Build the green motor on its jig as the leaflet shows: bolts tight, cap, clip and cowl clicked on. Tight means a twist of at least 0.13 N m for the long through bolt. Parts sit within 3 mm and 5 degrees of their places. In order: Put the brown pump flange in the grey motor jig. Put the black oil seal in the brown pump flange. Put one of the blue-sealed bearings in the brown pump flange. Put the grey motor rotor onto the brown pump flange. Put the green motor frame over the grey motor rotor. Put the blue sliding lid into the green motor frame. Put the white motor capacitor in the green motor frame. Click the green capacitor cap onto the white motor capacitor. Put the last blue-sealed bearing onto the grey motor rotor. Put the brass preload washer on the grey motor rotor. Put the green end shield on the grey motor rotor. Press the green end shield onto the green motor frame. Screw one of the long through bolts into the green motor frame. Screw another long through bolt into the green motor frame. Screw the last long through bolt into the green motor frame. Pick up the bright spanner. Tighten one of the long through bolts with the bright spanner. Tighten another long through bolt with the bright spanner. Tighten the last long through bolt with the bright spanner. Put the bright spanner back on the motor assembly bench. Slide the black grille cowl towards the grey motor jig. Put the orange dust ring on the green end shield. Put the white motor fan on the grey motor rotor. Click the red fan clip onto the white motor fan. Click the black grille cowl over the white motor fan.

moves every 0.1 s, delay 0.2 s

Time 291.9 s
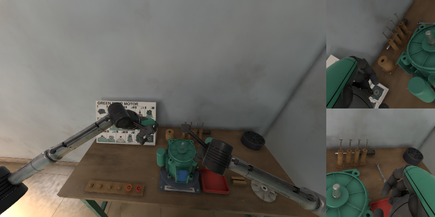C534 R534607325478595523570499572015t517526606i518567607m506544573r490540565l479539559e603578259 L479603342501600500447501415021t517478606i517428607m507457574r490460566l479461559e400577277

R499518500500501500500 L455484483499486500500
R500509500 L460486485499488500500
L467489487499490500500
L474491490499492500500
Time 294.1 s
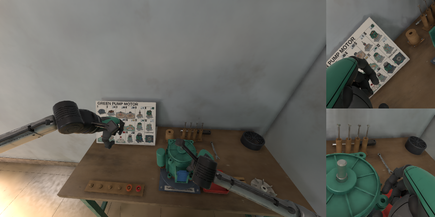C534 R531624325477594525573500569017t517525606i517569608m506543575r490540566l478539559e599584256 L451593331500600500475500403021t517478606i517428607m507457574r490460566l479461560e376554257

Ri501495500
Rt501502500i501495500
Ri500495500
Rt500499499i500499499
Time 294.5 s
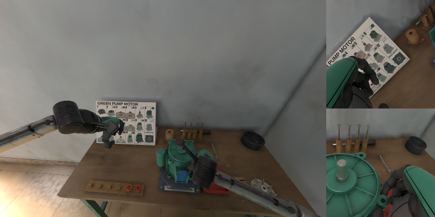C534 R531624325477594525573500569010t517529607i518563608m506543574r490540566l478539559e599584256 L451593331500600500475500403021t517478606i517428607m507457574r490460566l479461560e376554257

Rt500502499i501497498m500500498r500500499l501500499
Rt500505498i501495497m500500497r500500497l501500497
Rt500507497i501493496m500500497
Rm500500497r500500497l501500497
Rt501508497i502491497m500500497r500500497
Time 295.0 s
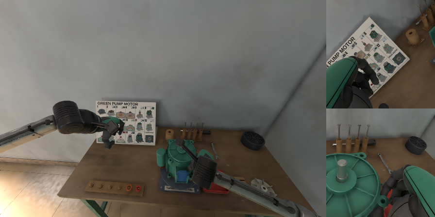C534 R531624325477594525573500569007t518530606i518561607m506544572r490540564l479539558e599584256 L451593331500600500475500403021t517478606i517428607m507457574r490460566l479461560e376554257

Rm500500497r500500497l500500498
Ri501491496m500500497r500500497l500500498
Rt500508496m500500497r500500497l500500498
hold
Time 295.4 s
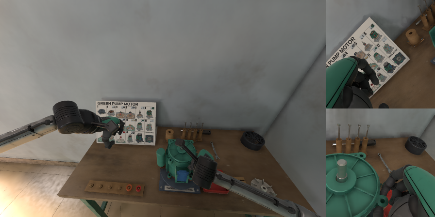C534 R531623325477594525573499569007t518531607i519560608m506544568r490540560l479539554e599584256 L451593331500600500475500403021t517478606i517428607m507457574r490460566l479461560e376554257

Rm500500497r500501498l500501498
hold
hold
Ri502491495m500501498r499501499l500501499
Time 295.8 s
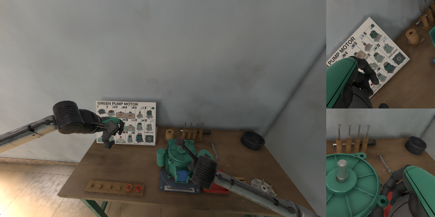C534 R531623325477594525573499569007t517531607i518561608m506544564r491540557l479540552e599584256 L451593331500600500475500403021t517478606i517428607m507457574r490460566l479461560e376554257

hold
R500500500
Rr500502499l500501500
Rt500507497i501492496r500501500
Rt500503499i500496499
Rt500499500i500501500r500499500l500499500
Rr500499500
Rt500498500i500502500
Rt500497500i500502500
Rt500495500i500505500m500500501r500500501
Ri499505499m500499505r500498503l501498502
Rt499499499m500498507r500499505l501499505
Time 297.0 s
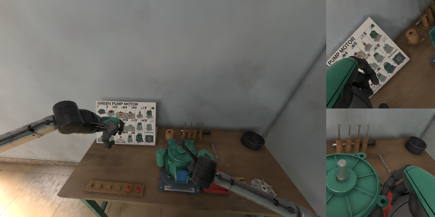C534 R531623325477594525573499569012t518528607i518564608m506545563r490541557l478541551e599584256 L451593331500600500475500403021t517478606i517428607m507457574r490460566l479461560e376554257

Rt500501500m500499507l501499504
Rt500501500m500500506r500500503
R500500500m500501504r500500502l500500502
Rr500500502
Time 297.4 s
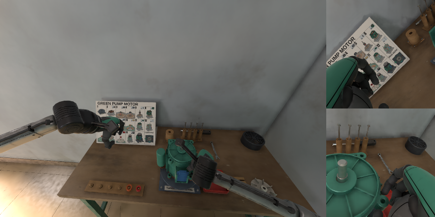C534 R531623325477594525573500569015t517526607i517568608m506543570r490540562l479539556e599584256 L451593331500600500475500403021t517478606i517428607m507457574r490460566l479461560e376554257

Rm500500501r500500502l500500502
Rm500500501r500500502
Rr500500502l500500502
R500494500
R500480499l501500501e503495506
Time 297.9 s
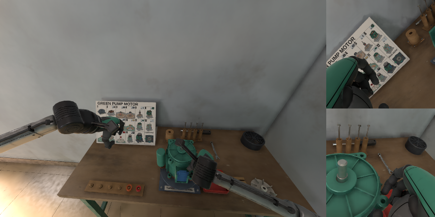C534 R531624325477594525573500569015t517526607i517568608m506543574r490540565l478539558e599584256 L451593331500600500475500403021t517478606i517428607m507457574r490460566l479461560e376554257

R504469499500498499500e507489507
R512466498499492497500e516483502
R519470498498487495500e523477495
R524477497497484494500
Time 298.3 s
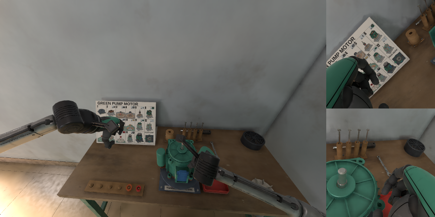C534 R532615325478594524571499570015t517526607i517568608m506544574r490540566l479539559e602580257 L451592331500600500475500403021t517478606i517428607m507457574r490460566l479461560e376554257

R526482497497483493500
R526485496497482493500
R525486496496482493500
R525485496497483494500
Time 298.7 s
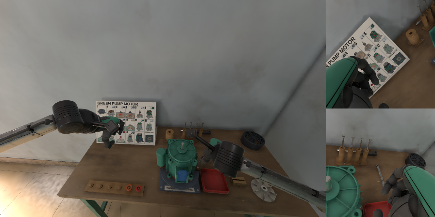C534 R542606323482597516554496584015t517526607i517568608m506544574r490540566l479539559e613570252 L451592331500600500475500403021t517478606i517428607m507457574r490460566l479461560e376554257

R526485497497483494500
R526485496497482493500
R525485496497483493500
R524486496497483493500
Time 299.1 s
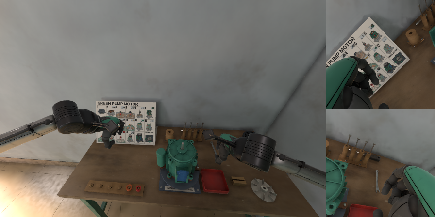C534 R552600322488599508531496595015t517526607i517568608m506544574r490540566l479539559e621558243 L451592331500600500475500403021t517478606i517428607m507457574r490460566l479461560e376554257

R522487497497484494500
R520488497497486495500
R517490497498489496500
R513492498499491497500
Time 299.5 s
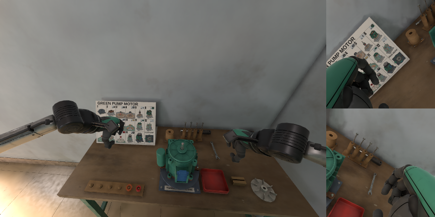C534 R561596320496600503511497599015t517526607i517568608m506544574r490540566l479539559e625550237 L451592331500600500475500403021t517478606i517428607m507457574r490460566l479461560e376554257

R509494499499494498500
R505497499499497499500
R501499500
R500500500
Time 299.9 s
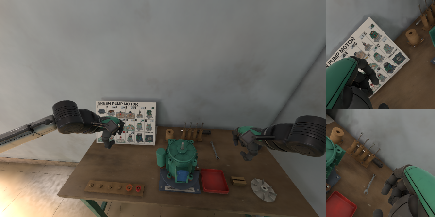C534 R567592319500600501497499600015t517526607i517568608m506544574r490540566l479539559e626544232 L451592331500600500475500403021t517478606i517428607m507457574r490460566l479461560e376554257

hold
R500500501t500502500i500498500
R495502512t500502499
R490504526500502500500t500507498i501494498m500500498r500501498l500500499
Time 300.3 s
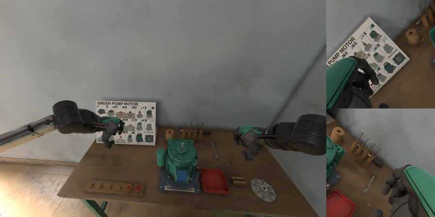C534 R567592319500600501497500600015t517526607i517568608m506544574r490540566l479539559e627544232 L451592331500600500475500403021t517478606i517428607m507457574r490460566l479461560e376554257

R484505541500503500500t500502500i500498500m500500501r500501500l500500501e485532545
R481506550500503500500t501504499i501496499m500500499r500500499l500500499e478531552
R479507553500503500500t500497501i500501501m500500501r500500501l500500501e473527553
R478508553500503500500t500498501
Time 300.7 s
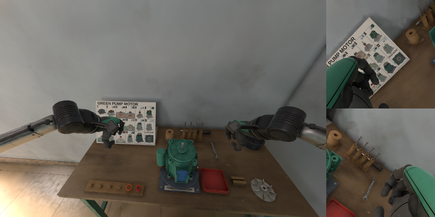C534 R563594331500600500499500600008t517530606i518564607m506543574r490540565l479539559e623552242 L451592331500600500475500403021t517478606i517428607m507457574r490460566l479461560e376554257

R479507553501503500500t500498501
R479506553501504500500
R479507553501504499500
R479507554501503499500
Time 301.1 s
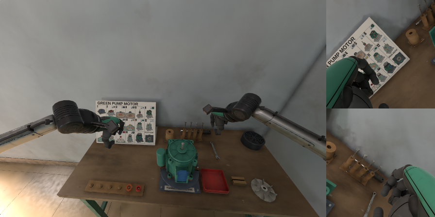C534 R554597352500600499503501600010t518529607i518565608m506543574r490540566l479539560e611561262 L451592331500600500475500403021t517478606i517428607m507457574r490460566l479461560e376554257

R479507553502503500500
R480507551502503500500
R484512542502503500500
R488518531501502500500e471497517
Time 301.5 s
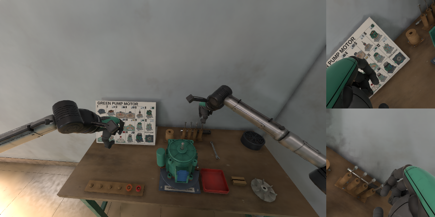C534 R545600376500600499508501600010t518529607i518565608m506543574r490540566l479539560e590563282 L451592331500600500475500403021t517478606i517428607m507457574r490460566l479461560e376554257

R494523517501502500500
R499522507
R501516501
R501507500
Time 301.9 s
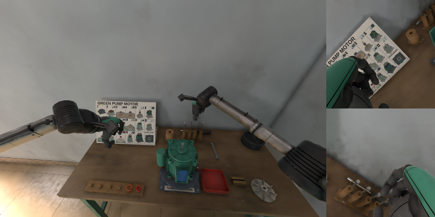C534 R542609384501600499511501599010t518529607i518565608m506543574r490540566l479539560e582564286 L451592331500600500475500403021t517478606i517428607m507457574r490460566l479461560e376554257

hold
hold
R500499500
hold
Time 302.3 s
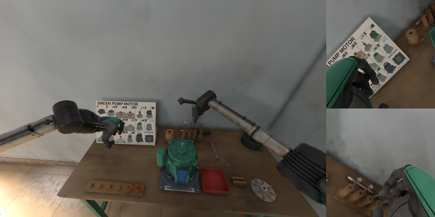C534 R542611385501600500511500599010t518529607i518565608m506543574r490540566l479539560e581564286 L451592331500600500475500403021t517478606i517428607m507457574r490460566l479461560e376554257

hold
B504494501
B512483504
B522470507
B529461509
B532456510
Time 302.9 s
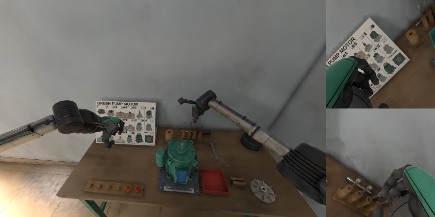C534 R542610385501600501511499599010t518529607i518565608m506543574r490540566l479539560e584564287 L451592332501600500475500403021t517478606i517428607m507457574r490460566l479461560e378554258

B531457510
B526464508
B518475505
hold
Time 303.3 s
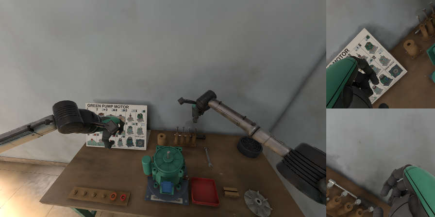C535 R541611384500600500511500599010t518529607i518565608m506543574r490540566l479539560e580564285 L450592331500600500475500403021t517478606i517428607m507457574r490460566l479461560e375554256

hold
hold
hold
hold
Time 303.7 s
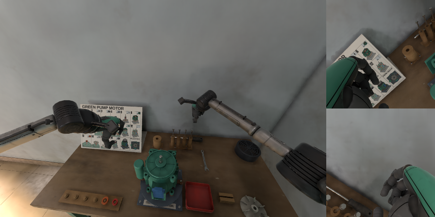C534 R542611385500600500511500599010t518529607i518565608m506543574r490540566l479539560e582564286 L451592331500600500475500403021t517478606i517428607m507457574r490460566l479461560e376554257

hold
hold
hold
hold
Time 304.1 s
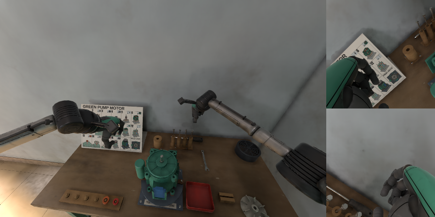C534 R541611385501600500511500599010t518529607i518565608m506543574r490540566l479539560e581564286 L451592331500600500475500403021t517478606i517428607m507457574r490460566l479461560e376554257

hold
R500502500
R501514500
R501525500
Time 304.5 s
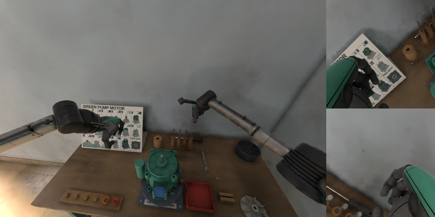C534 R542610385501600500511500599010t518529607i518565608m506543574r490540566l479539560e582564286 L451592331500600500475500403021t517478606i517428607m507457574r490460566l479461560e376554257

R500529500
R499523500500499501500
R500514499
hold
